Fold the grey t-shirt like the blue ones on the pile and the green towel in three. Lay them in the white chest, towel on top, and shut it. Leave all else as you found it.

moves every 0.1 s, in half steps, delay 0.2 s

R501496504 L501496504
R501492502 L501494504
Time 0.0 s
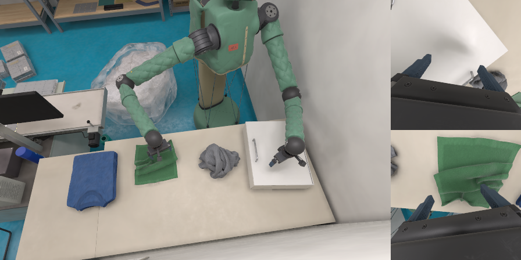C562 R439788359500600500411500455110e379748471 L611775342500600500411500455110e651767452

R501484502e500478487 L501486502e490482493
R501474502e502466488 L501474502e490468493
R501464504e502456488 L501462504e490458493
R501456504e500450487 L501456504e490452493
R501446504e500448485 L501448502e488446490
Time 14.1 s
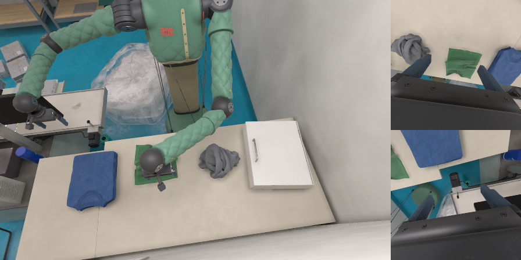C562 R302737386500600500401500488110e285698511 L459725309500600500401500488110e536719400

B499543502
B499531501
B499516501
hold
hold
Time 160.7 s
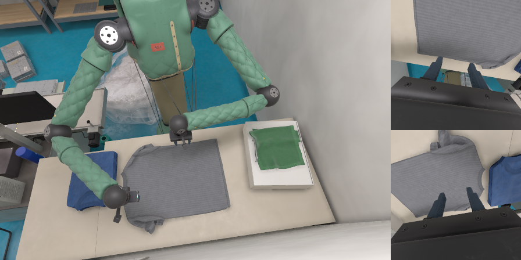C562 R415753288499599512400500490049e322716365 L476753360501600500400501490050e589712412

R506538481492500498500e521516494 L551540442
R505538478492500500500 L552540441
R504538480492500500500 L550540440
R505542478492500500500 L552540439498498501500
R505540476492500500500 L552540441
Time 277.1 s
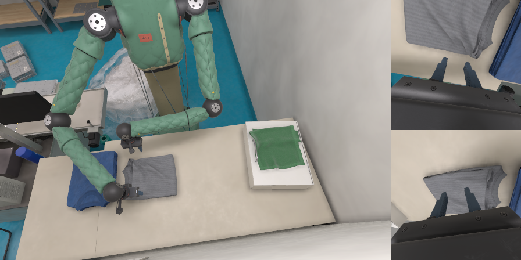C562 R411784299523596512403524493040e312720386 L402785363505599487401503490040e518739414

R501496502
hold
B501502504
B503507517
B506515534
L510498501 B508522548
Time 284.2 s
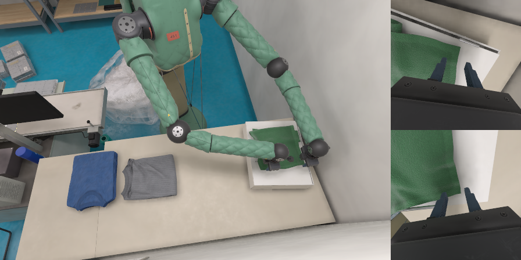C562 R595785337500600500510500400040e470713364 L649785343510599501510500401043e610715466

R499538502 L503538505499500504500
R499546502 L504544507499500504500
R502540501 L502540507499502504500
R499526502 L500524506
hold
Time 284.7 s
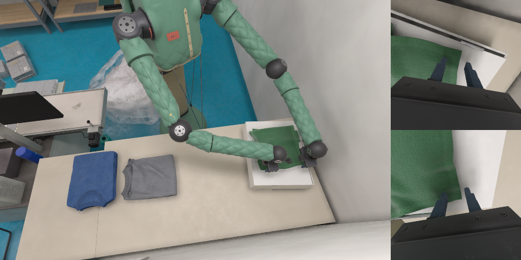C562 R596793337500600500510500400040e472715366 L650793343508600501510500400043e609717465

L495494503
hold
hold
R498498501 L498500501
R498502501 L498502501
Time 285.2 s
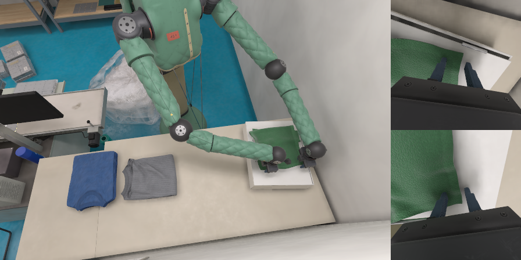C562 R596795337500600500510500400040e473717367 L650795344507600500509500400043e608718465

R498504501 L498502501
R498502501 L496502501
R498502501 L496502501
hold
R498502501500500500503
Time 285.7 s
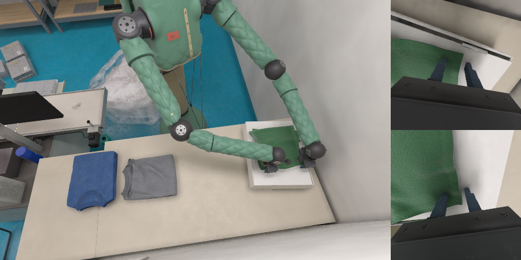C562 R596796337500600500510500400040e473717368 L650796344507600500509500400043e607718464

hold
R498502501
hold
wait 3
R497502503500500500490 L497502503500500500490
R496502507 L496502507
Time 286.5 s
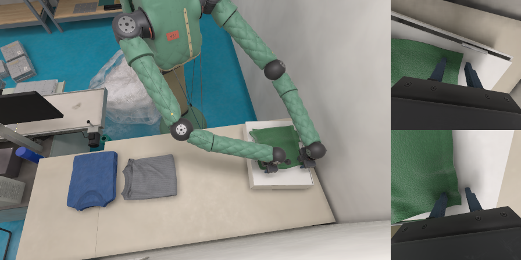C562 R596796337500600500510500400043e474717368 L650796344507600501509500400043e607718463

R497502510500500500482 L497502510498500499485
R496502511 L496502511
R497502510498500499490 L496502511498500499492
R495502509 L496502511
R495502509500500500494 L497502510500498500492
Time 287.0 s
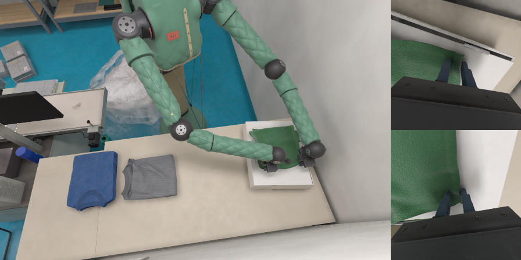C562 R596796339500600501510501400016e474718368 L650796345507600501509500400018e608719465

R495502509500500500500 L497502510
R495502509500500500495 L497502510500500500495
R495502511 L496502511
R495504509 L497502510
R496502507 L496502507
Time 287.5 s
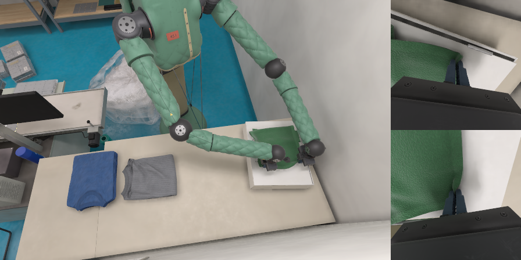C562 R596796341500600501510501400004e473718368 L650796347507600501510500400005e609720468

hold
hold
R496504501
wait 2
R495484503496500499500 L498484501498500499500
R496460501495500496500 L498460501497500497500
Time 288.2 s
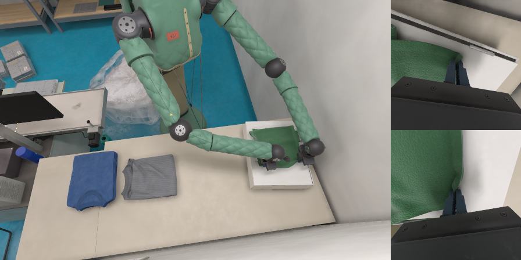C562 R596796341500600501510501400004e473719368 L650796348507600500510500400005e610720469

R496434501495500496500 L498434499495500496500
R495416503495500496500 L496416499495502496500
R494410500493500496500 L494410498493502496500
R494410498492502493500e501466484 L497410497491500495500e512470493
R495414496487502494500e501464484 L498412493489502495500
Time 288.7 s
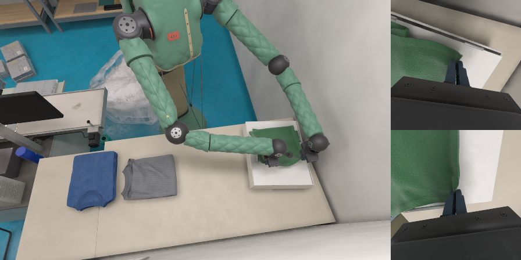C562 R595782341503600496510495401004e468715364 L650782347510599497509496400005e614718473

R498414493485502493500e503464484 L499412491485502493500
R497416495485502493490 L496416493485502493500
R495412494485502493500 L498412493483502493500
R495410494483500495500 L496408493483504495500
R495412494483500495500 L494412492485504495500
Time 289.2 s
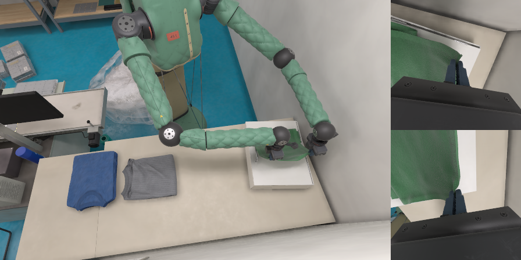C562 R595758340509598483507482402003e463706356 L650758345516598484507483402005e621712480

R494410494483502493500 L496408493483502493500e508474494
R494410494485502493500 L494410492483502493500e508474494
R495412494485502493500 L495412494485502493500e506478494
R495412494483502493500 L496412493485504493500e504480493
R494410494483502495500 L496408493483504495500e504480493
